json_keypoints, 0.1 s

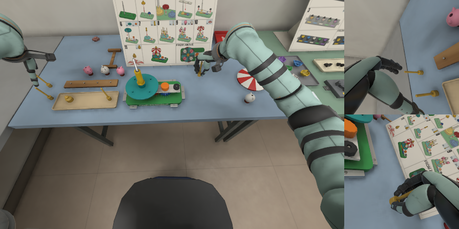R 626 -113 54, 1 -1 -100, 77 64 0, 8, tips 13 30 104, 20 51 105, 5 49 105. L 536 503 119, -24 35 -91, -82 -57 0, 81, tips 13 10 103, 20 -89 104, 5 -90 105. Base. Head 1 46. Camera 213 2 440, 47 1 -88, 2 -100 0
{"right": {"points": [624.9, -112.4, 173.6, 614.8, -122.2, 53.6, 636.5, -104.1, 53.6], "thumb": [12.6, 29.5, 104.2], "index": [20.0, 51.4, 105.3], "middle": [5.1, 49.3, 104.9]}, "left": {"points": [564.5, 461.3, 228.1, 494.7, 474.3, 119.0, 577.6, 531.3, 119.2], "thumb": [12.6, 10.5, 103.2], "index": [20.0, -89.0, 104.0], "middle": [5.4, -89.9, 105.3]}, "base": [0.0, 0.0, 0.000], "head": [0.017, 0.803]}

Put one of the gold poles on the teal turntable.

{"right": {"points": [613.4, -62.7, 185.9, 607.0, -70.6, 65.9, 621.2, -56.4, 65.9], "thumb": [13.6, 37.5, 101.4], "index": [19.1, 47.0, 103.9], "middle": [5.0, 46.5, 103.1]}, "left": {"points": [564.8, 462.1, 227.4, 495.2, 475.2, 118.4, 577.8, 531.9, 118.5], "thumb": [12.7, 10.0, 103.0], "index": [20.3, -89.1, 103.8], "middle": [5.3, -89.4, 105.4]}, "base": [0.0, -0.1, 0.000]}
